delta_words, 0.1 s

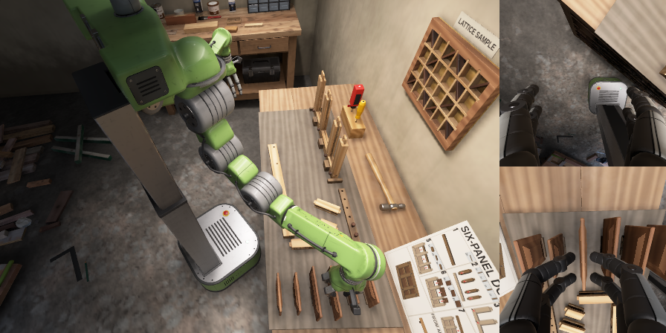R 209 848 183, -1 100 0, -100 -1 -1, 21, tips 19 -18 147, 18 19 147, -18 19 147, -18 -18 147. L -162 758 1130, 0 100 0, 58 0 -81, 126, tips 18 74 147, 18 -74 147, -18 -74 147, -18 74 147. Base. Camera 989, -6 78 62, 100 8 0

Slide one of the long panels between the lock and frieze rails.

R left 1 down 17 tipaway 0 open 1t500501500i500500500m500500500r500499500 L right 0 B500500500
